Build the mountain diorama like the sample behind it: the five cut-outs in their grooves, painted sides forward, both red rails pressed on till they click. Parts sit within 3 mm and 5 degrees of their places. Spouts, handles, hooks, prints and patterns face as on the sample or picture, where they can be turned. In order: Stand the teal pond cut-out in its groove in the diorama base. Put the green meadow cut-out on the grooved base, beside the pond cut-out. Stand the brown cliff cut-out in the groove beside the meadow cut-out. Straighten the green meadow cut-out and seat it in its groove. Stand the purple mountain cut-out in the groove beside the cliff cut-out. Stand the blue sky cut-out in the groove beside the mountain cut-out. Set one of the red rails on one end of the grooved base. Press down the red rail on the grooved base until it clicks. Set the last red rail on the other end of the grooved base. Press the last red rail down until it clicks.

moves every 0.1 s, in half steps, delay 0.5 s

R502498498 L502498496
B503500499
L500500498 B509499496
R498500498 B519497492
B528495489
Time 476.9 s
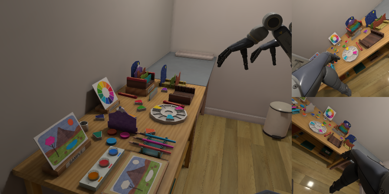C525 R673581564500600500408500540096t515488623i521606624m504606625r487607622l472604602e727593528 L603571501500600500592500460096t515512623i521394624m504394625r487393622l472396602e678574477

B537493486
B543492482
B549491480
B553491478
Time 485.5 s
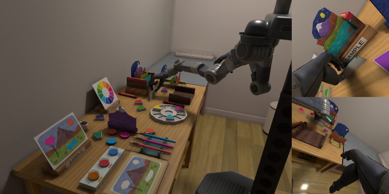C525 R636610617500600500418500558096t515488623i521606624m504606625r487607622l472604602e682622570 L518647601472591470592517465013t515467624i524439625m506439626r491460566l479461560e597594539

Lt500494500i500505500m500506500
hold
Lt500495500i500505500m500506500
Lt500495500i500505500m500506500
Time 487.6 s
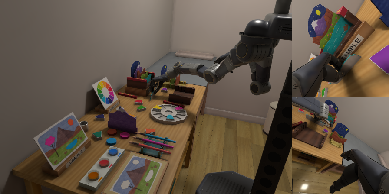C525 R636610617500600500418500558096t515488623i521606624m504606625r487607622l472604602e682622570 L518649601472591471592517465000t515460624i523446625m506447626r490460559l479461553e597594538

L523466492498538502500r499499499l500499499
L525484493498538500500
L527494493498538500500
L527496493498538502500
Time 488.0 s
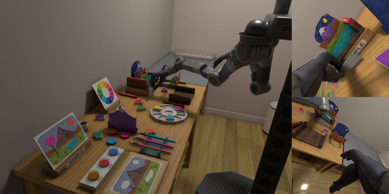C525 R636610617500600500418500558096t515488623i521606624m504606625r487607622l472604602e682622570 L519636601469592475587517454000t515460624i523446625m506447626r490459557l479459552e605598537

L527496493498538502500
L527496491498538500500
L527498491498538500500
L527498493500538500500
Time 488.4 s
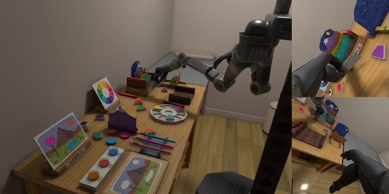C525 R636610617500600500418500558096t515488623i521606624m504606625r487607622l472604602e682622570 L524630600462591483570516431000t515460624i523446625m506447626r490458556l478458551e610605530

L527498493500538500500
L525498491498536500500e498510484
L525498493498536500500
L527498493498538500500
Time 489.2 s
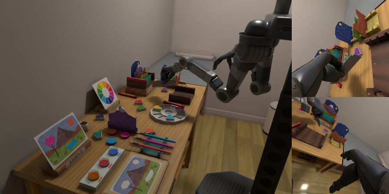C525 R636610617500600500418500558096t515488623i521606624m504606625r487607622l472604602e682622570 L536629598457590504522515404000t515460624i523446625m506447626r490458556l478458551e611613519

L525498493498538500500
L525496493498538500500
L525496493498538500500
L525498493500538500500
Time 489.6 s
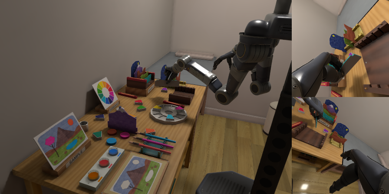C525 R636610617500600500418500558096t515488623i521606624m504606625r487607622l472604602e682622570 L541628598460590515493513401000t514460624i523446625m506447626r490457556l478458551e608614516

L525498493500536502500
L525496493500536502500e489492513
L525496493500538502500
L525496495500538500500
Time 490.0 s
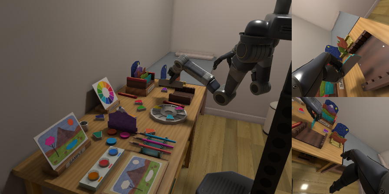C525 R636610617500600500418500558096t515488623i521606624m504606625r487607622l472604602e682622570 L547628597465590525465512407000t514460624i523446625m506447626r490457556l478458551e605614516

L525498495500538500500
L523496492500538502500
L525498493500536502500
L525496495500536500500
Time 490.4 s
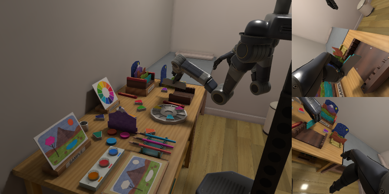C525 R636610617500600500418500558096t515488623i521606624m504606625r487607622l472604602e682622570 L553628596472590534441511420000t514460624i523446625m506447626r490457556l478458551e603613517

L525496495502538500500
L523498494502538502500
L525498495500538502500
L525496495500536500500
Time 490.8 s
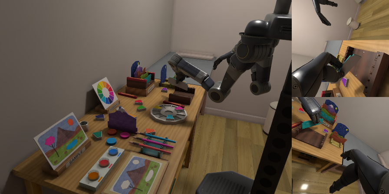C525 R636610617500600500418500558096t515488623i521606624m504606625r487607622l472604602e682622570 L558627595482590540420510440000t514460624i523446625m506447626r490457556l478458551e599611519

L525496495500536500500
L525498495500538502500
L523496494500538502500
L523496494500538502500
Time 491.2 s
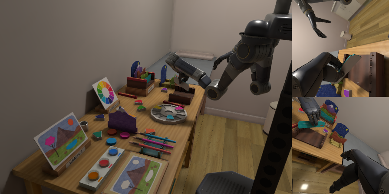C525 R636610617500600500418500558096t515488623i521606624m504606625r487607622l472604602e682622570 L564627595493589544407510465000t514460624i523446625m506447626r490457556l478458551e595609522

L525496495500538502500e474486503
L524496496502538502500e455488489
L522502496500534500500e451486487
L519510496500530500500e461484492
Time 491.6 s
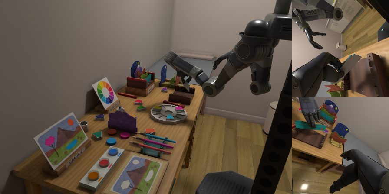C525 R636610617500600500418500558096t515488623i521606624m504606625r487607622l472604602e682622570 L569626594505589545401509493000t514460624i523446625m506447626r490457556l478458551e591605525

L513520495500524500500e476490496
L506526497502514500500e490496499
L502518498502506500500
L502508496500502500500
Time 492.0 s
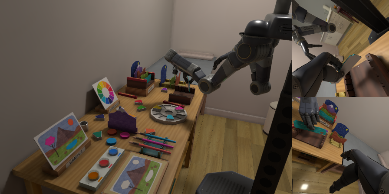C525 R636610617500600500418500558096t515488623i521606624m504606625r487607622l472604602e682622570 L575626593516589542403507521000t514460624i523446625m506447626r490457556l478458551e583602524

hold
hold
hold
L498506502500506502500
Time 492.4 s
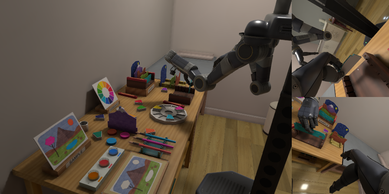C525 R636610617500600500418500558096t515488623i521606624m504606625r487607622l472604602e682622570 L577630593522589539407507535000t514460624i523446625m506447626r490457556l478458551e580601523

L498512502500512502500
L498516500500510500500
L500516498
L500516498
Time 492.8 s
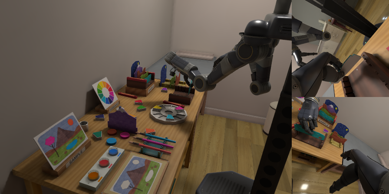C525 R636610617500600500418500558096t515488623i521606624m504606625r487607622l472604602e682622570 L578631593522589539407507536000t514460624i523446625m506447626r490457556l478458551e580601523

L500514498
L500510496500500502500
L499506492
L500504496496500502500
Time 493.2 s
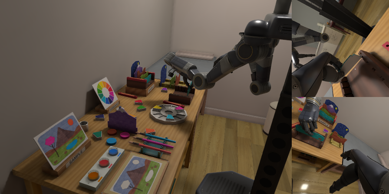C525 R636610617500600500418500558096t515488623i521606624m504606625r487607622l472604602e682622570 L577635593524590537409507542000t514460624i523446625m506447626r490457556l478458551e579599525

L502506500492500503500
L502510500489500505500
L502512500492500503500
L502508498
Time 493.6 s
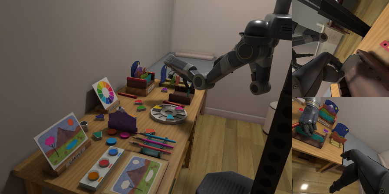C525 R636610617500600500418500558096t515488623i521606624m504606625r487607622l472604602e682622570 L577637593523590537409506542000t514460624i523446625m506447626r490457556l478458551e579600524

L500502498
hold
hold
L502518498
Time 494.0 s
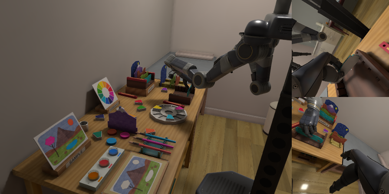C525 R636610617500600500418500558096t515488623i521606624m504606625r487607622l472604602e682622570 L577640593521593531409507541000t514460624i523446625m506447626r490457556l478458551e579598527

L502536498t500491497i500503499m500505497
L502532496t500497499i500501499m500502499
L502516496t500501500i500499500m500499500
Lt500502500i499498500m500498500
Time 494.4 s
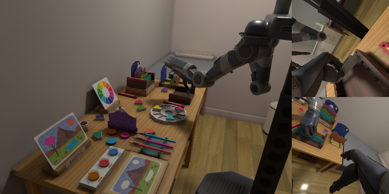C525 R636610617500600500418500558096t515488623i521606624m504606625r487607622l472604602e682622570 L577640593521593531409507541000t514460624i523446625m506447626r490457556l478458551e579598527

L500500498t500503500i500497500m500496500
Lt500504500i500495500m500495500
Lt500506500m500494500r500501502l500502504
Lt501504500r500502506l500501503
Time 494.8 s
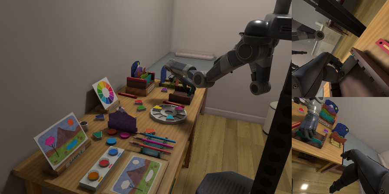C525 R636610617500600500418500558096t515488623i521606624m504606625r487607622l472604602e682622570 L577646593521593531409507541000t514461625i524445625m506446626r490457556l478458551e579598527

Lm500498500r500501504l501502506
Lr500501503l501501503
Rr500499500 Lr500500502l500500502
Ri501500500m501500500r500480501l501492504 Ll500500502
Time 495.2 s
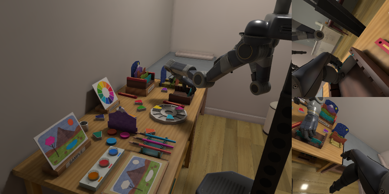C525 R636610617500600500418500558096t515488623i521606624m504606625r487607622l472604602e682622570 L577646593521593531409507541009t514465625i524441625m506441626r490458557l478459551e579598527

Ri502500500m502500500r501448487l503463506 Lr500500502
Rr502436457l507439486 Lr500500502
Ri502500500r502456447l507444457 Lr500500502l501500502
Rr502484459l505471452 Lr500500502
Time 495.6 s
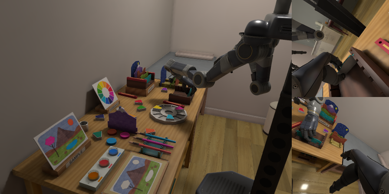C525 R636610617500600500418500558096t515488623i521606624m504606625r487607622l472604602e682622570 L577646593521593531409507541013t515467625i524440625m506439626r490459562l478461556e579598527

Rr501498485l501495470
Rr500500498l500501492
R498500498t500504501i500493501m500496500r500500497l500501497 L500496498r500501501
R490502503t500512501i500485501m500488500 L500486496500496500500
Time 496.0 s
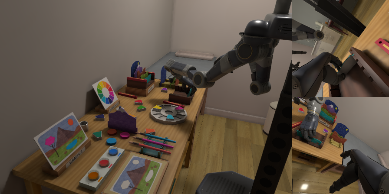C525 R636610617500600500418500558096t515488623i523605624m506606625r489541585l478544591e682622570 L577646593521593531409507541013t515467625i524440625m506439626r490459564l478461558e579598527

R475504509500498500500t500511501i500486501e513496529 L500470496500492500500
R454508521498494498500t500513500i500489500m500488500e524490561 L499448490500484500500
R432512531498494498500t500512500i500489500m500488500e525482585 L494434481500476500500
R420516538500492498500t500513500i500489500m500488500e516474596 L487446471500470500500
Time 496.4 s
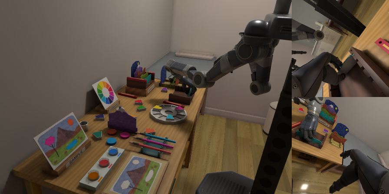C525 R636610617500600500418500558096t515488623i524604625m506606625r490540569l479539561e682622570 L577646593521593531409507541013t515467625i524440625m506439626r490459565l479461559e579598527

R411516541500492498500t500514500i500489500m501488500 L484464460500466500500
R407516543500492498500t500512500i500488500m501488500 L482476456500464500500
R407516543500492498500t500510500i500488500m500488500 L479482454500464500500e511532455
R409516543500492500500t500509500i500487500m500488500 L479484454500464498500e507528450
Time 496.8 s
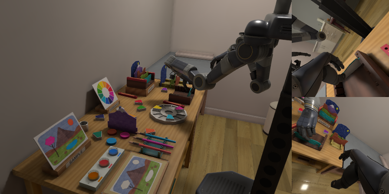C525 R626612622502600499417502555070t515504624i524587626m506591625r490540567l479539559e686620582 L576636592517593533405507530013t515467625i524440625m506439626r490460566l479461559e581602523

R409516541498492500500t500509500i500494500m500488500 L481484454500464498500e511524455
R409518541498492498500t500510500i500494500m500492500e442468552 L482484456500464500500
R409518543500492498500t500509500i500496500m500494500e439466546 L482484456498464500500
R409518543500492500500t500504500m500496500e439462544 L480484456500464500500
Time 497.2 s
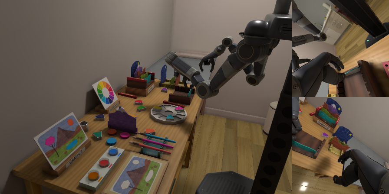C525 R606616632505600498413505550040t515519624i524572626m507575625r490540567l479539559e684613603 L572630583507593536400506504013t515467625i524440625m506439626r490460566l479461559e584609514

R409516545500492500500t500500499m500499500 L480484456500464500500
R409518543500492498500t500504499i499496499m500496499r500500499l500500499 L480486456500464500500
R411518541500492498500t500501500i500500499m500499500l501500500 L480484458500464500500
R420522538500492500500 L480484458500464500500
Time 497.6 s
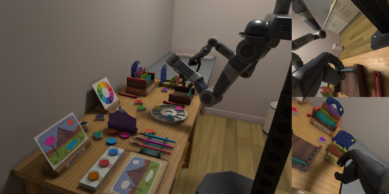C525 R586620641507600497411508544019t515529624i524563626m506564626r490540567l479539559e672605615 L567627574498593537403507476013t515467625i524440625m506439626r490460566l479461559e587615505

R432528533500492500500i500502500m500501500l500500501 L482484458500464500500
R458530522 L482486460500466500500
R485528509 L484486464500470500500
R500518502 L489490473500478500500
